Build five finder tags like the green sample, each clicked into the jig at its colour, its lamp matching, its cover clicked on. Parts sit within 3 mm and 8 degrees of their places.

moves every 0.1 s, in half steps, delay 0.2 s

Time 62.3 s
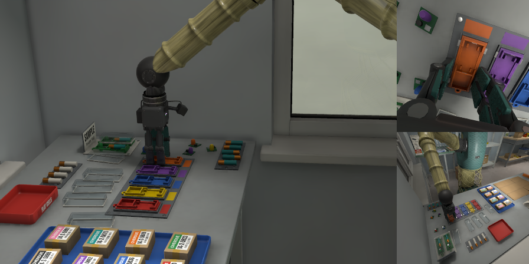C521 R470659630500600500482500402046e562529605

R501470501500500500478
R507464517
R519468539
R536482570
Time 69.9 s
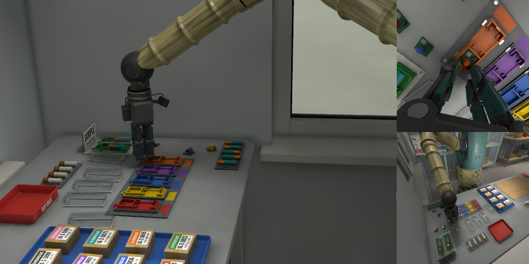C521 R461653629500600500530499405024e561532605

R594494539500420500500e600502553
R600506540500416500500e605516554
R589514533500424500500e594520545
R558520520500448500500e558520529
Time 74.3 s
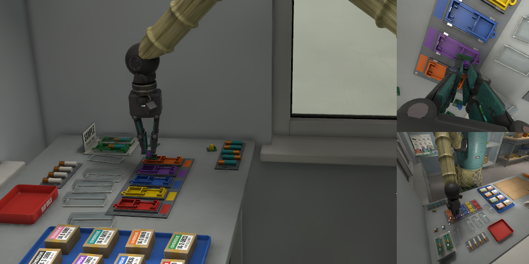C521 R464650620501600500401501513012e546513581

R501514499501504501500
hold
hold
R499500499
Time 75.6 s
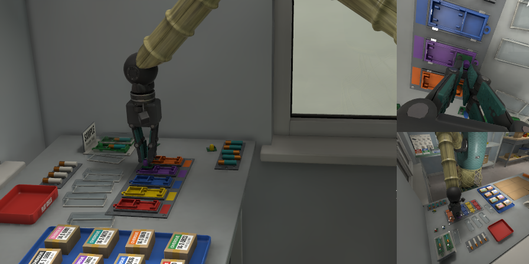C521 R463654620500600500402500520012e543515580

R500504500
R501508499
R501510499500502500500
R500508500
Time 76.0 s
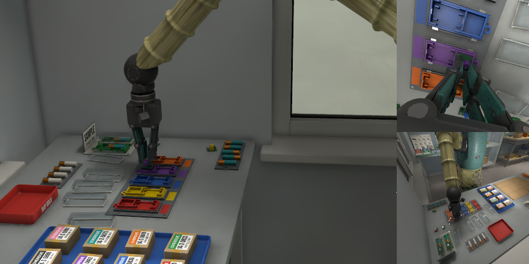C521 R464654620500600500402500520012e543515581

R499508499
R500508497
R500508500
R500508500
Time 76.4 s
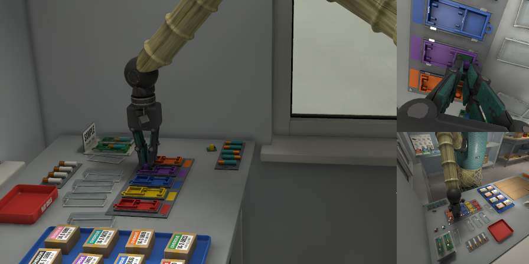C521 R464657620500600500402500521012e542517581

R500508500
R500500500
hold
hold
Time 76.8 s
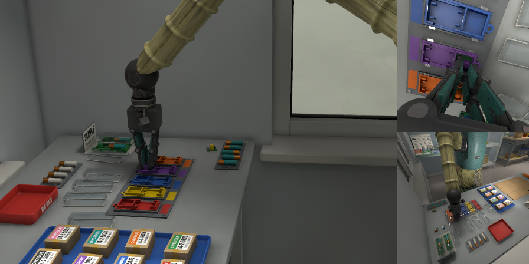C521 R464657620500600500402500521012e542517581

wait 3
R500500497500500500512
hold
hold
R500498500
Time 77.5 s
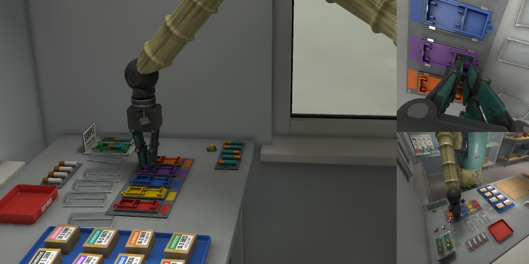C521 R464657620500600500402500521023e542517581

R500492500
R500480500
R500466503
R498454510
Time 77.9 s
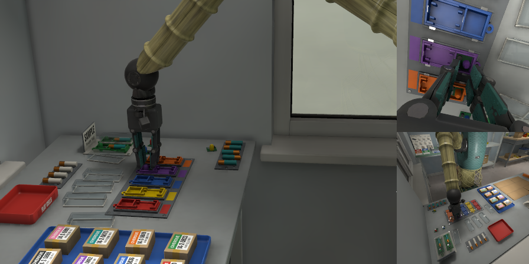C521 R464655620500600500402500521024e543516580

R497454527500498500500
R494472556
R491492583
R488502601500498500500e505556544
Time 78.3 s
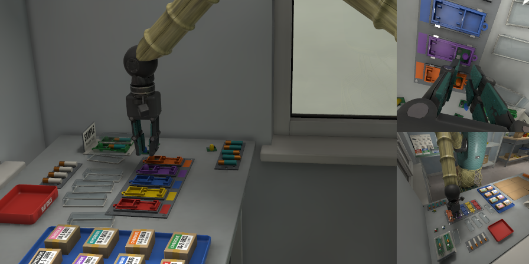C521 R463647624500600500402500520024e546514582

R490506606500496500500e506568548
R490512603
R491518589501498501500
R492516560
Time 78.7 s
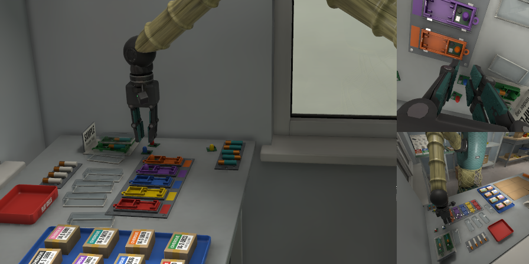C521 R461648646501600500402501518024e546529592

R497508532
R499500511
hold
hold
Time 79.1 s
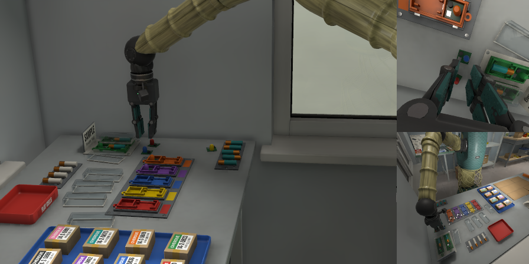C521 R460651658500600500402500518024e545536595

R499510496
R498520491
R498530491
R499532493
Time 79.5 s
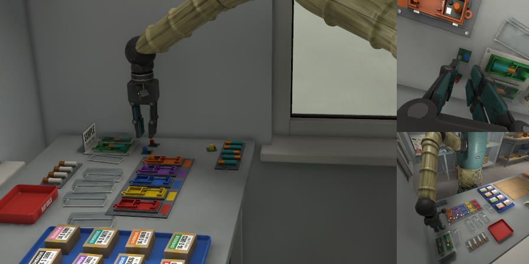C521 R460652658500600500402500518024e544537594

R499528496
R500520497
hold
R501500499500500500476
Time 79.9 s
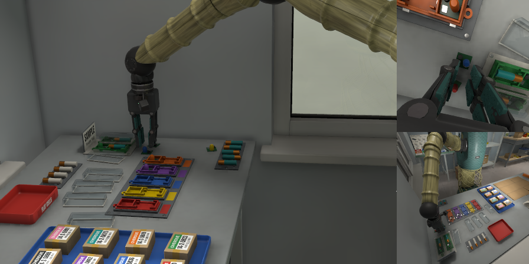C521 R459659657500600500402500518024e543541595

hold
hold
hold
R499496499
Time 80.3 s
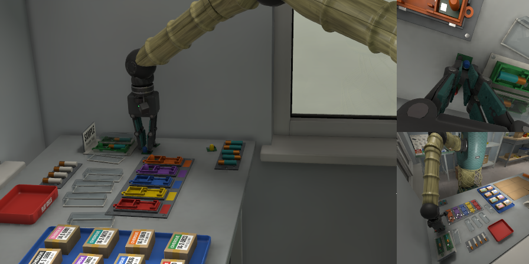C521 R459660657500600500402500518012e543541595

R499482499
R499462499
R500438497
R502428490e517454495
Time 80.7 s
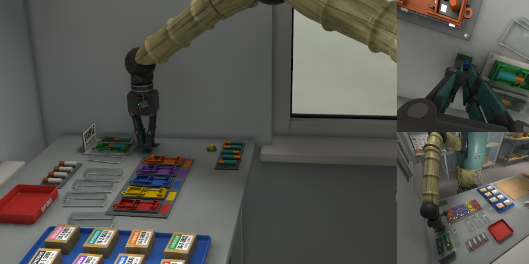C521 R459656657500600500402500518012e543538594

R502442466
R502468436
R501486408
R502494388
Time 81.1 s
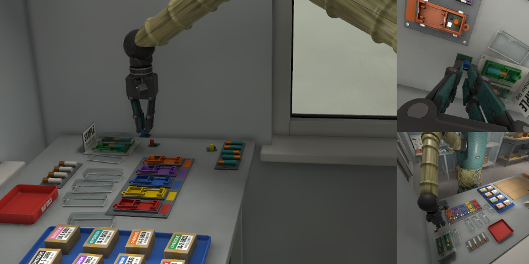C521 R460644650500600500402500518012e546526591

R503496380e495440456
R503498380e494446454
R501504381e489454451
R501510387499498499500e484462452
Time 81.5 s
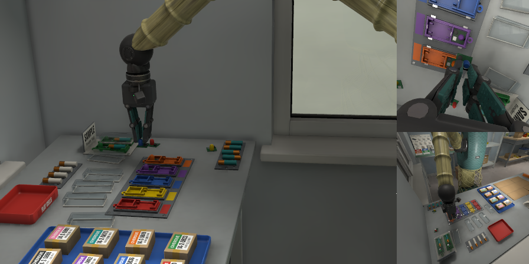C521 R460644624500600501402500518012e545513581

R502526412
R502540442
R500544470
R501530489
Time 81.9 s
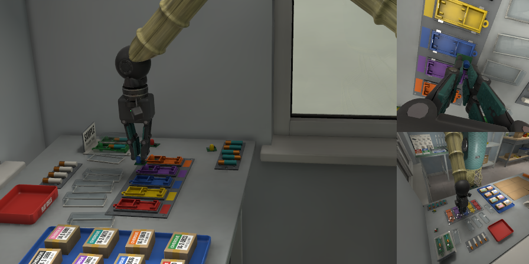C521 R460649605500600501401500517012e541508572

R500512497
hold
hold
R500500500
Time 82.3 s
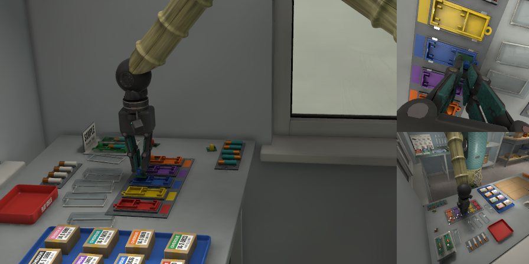C521 R460653603500600500401500517012e539510572

R500504500
R499508499
R499508499501502501500
R499508499
R501508499500500500500
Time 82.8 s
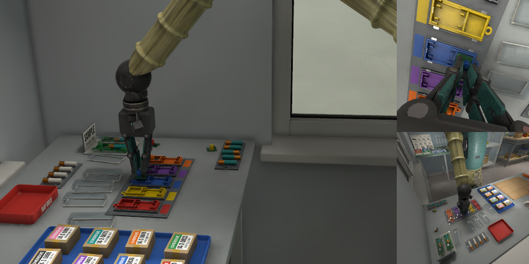C521 R460655603500600500402500518012e539511572

R500508500
R500508500
R500508500
R500508500
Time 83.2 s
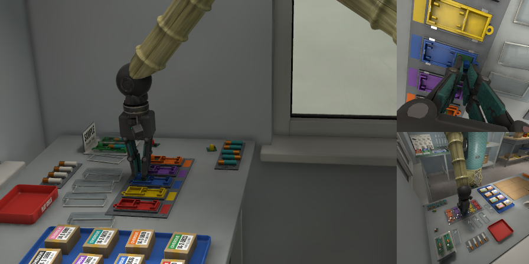C521 R460657604500600500402500518012e538512572

R499508499
R500500500
hold
hold
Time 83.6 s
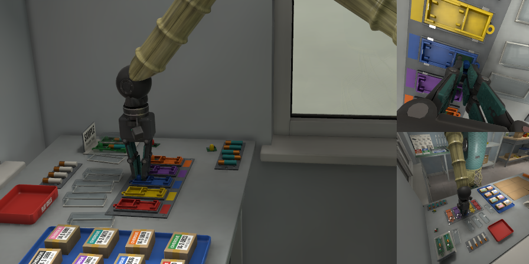C521 R460657604500600500402500518012e538513573

hold
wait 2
R500500497500500500512
hold
hold
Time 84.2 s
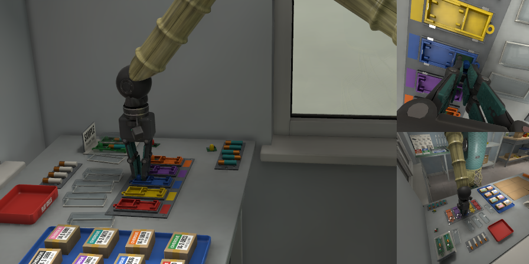C521 R460657603500600500402500518016e538513572

hold
R500496500
R500482500
R503466503500498500500
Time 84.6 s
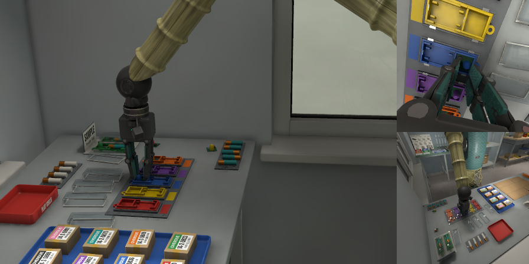C521 R460657603500600500402500517023e538513572

R511452512500486500500
R523450525500470500500
R541468549500446500500
R558488569500422500500e579506582
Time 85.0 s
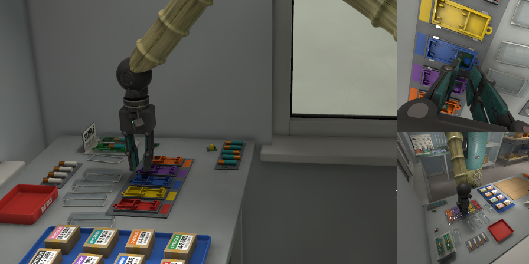C521 R462650605500600500400500510024e544507574

R569500580500410500500e592518597
R572500586500408500500e597524593
R570498585500404500500e598532589
R572498583500404500500e600536582
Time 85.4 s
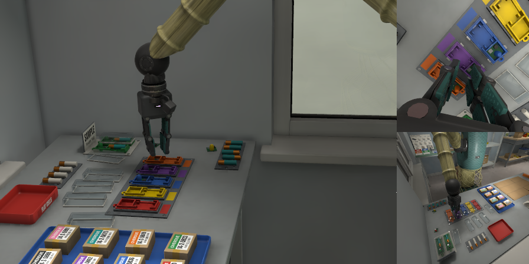C521 R477647623500600500417500445024e563510594

R573500585501404499500e599540575
R570506582501408499500e593546565
R560518573501418499500e575550554
R548530557500434500500
